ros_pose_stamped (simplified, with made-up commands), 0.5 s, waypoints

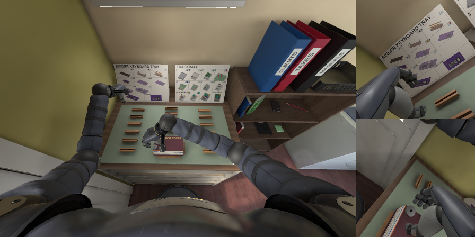R 379 127 109, 0 -10 -100, 1 99 -10, 48, tips 15 15 124, 21 78 125, 4 78 125, -12 78 121, -27 81 109. L 680 339 169, 17 0 -98, -98 1 -17, 48, tips 15 -15 124, 24 -78 126, 6 -78 126, -10 -40 66, -21 -39 59. Base. Head 0 54. Camera 122 1 715, 58 0 -81, 0 -100 0
right_pose: {position: {x: 0.3787, y: 0.1270, z: 0.1092}, orientation: {x: 0.007, y: 0.999, z: -0.050, w: 0.001}}
right_gripper: {position: 0.0478}
right_thumb: {thumb_x: 0.0152, thumb_y: 0.0155, thumb_z: 0.1241}
right_index: {index_x: 0.0209, index_y: 0.0781, index_z: 0.1252}
right_middle: {middle_x: 0.0039, middle_y: 0.0785, middle_z: 0.1254}
right_ring: {ring_x: -0.0122, ring_y: 0.0784, ring_z: 0.1211}
right_little: {little_x: -0.0274, little_y: 0.0809, little_z: 0.1091}
left_pose: {position: {x: 0.6803, y: 0.3389, z: 0.1690}, orientation: {x: -0.701, y: 0.708, z: -0.062, w: 0.060}}
left_gripper: {position: 0.0484}
left_thumb: {thumb_x: 0.0153, thumb_y: -0.0150, thumb_z: 0.1243}
left_index: {index_x: 0.0238, index_y: -0.0782, index_z: 0.1255}
left_middle: {middle_x: 0.0058, middle_y: -0.0785, middle_z: 0.1257}
left_ring: {ring_x: -0.0095, ring_y: -0.0402, ring_z: 0.0657}
left_little: {little_x: -0.0214, little_y: -0.0391, little_z: 0.0594}
base: {forward: 0.0000, left: 0.0000, turn_left: 0.000}
head: {pan: 0.001, tilt: 0.949}

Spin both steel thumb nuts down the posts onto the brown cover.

right_pose: {position: {x: 0.3674, y: 0.1086, z: 0.1088}, orientation: {x: 0.008, y: 0.999, z: -0.050, w: 0.000}}
right_gripper: {position: 0.0479}
right_thumb: {thumb_x: 0.0153, thumb_y: 0.0162, thumb_z: 0.1242}
right_index: {index_x: 0.0210, index_y: 0.0786, index_z: 0.1251}
right_middle: {middle_x: 0.0042, middle_y: 0.0779, middle_z: 0.1249}
right_ring: {ring_x: -0.0122, ring_y: 0.0785, ring_z: 0.1221}
right_little: {little_x: -0.0274, little_y: 0.0811, little_z: 0.1092}
left_pose: {position: {x: 0.6807, y: 0.3385, z: 0.1690}, orientation: {x: -0.701, y: 0.708, z: -0.062, w: 0.060}}
left_gripper: {position: 0.0490}
left_thumb: {thumb_x: 0.0149, thumb_y: -0.0145, thumb_z: 0.1246}
left_index: {index_x: 0.0238, index_y: -0.0778, index_z: 0.1253}
left_middle: {middle_x: 0.0058, middle_y: -0.0783, middle_z: 0.1257}
left_ring: {ring_x: -0.0096, ring_y: -0.0401, ring_z: 0.0657}
left_little: {little_x: -0.0211, little_y: -0.0383, little_z: 0.0586}
